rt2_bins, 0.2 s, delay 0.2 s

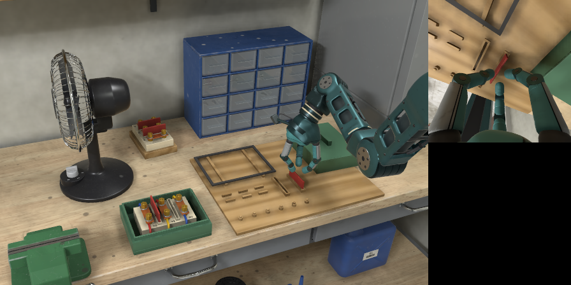R 436 -218 72, 0 0 -100, -54 -84 0, 22, tips 0 -20 152, 17 10 153, -17 10 153. Base. Camera 12 836 833, 48 -70 -53, -82 -57 2

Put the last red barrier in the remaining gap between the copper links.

0 128 128 124 128 128 128 217 128 128 128 128 128 128 128 128 128 128 128 128
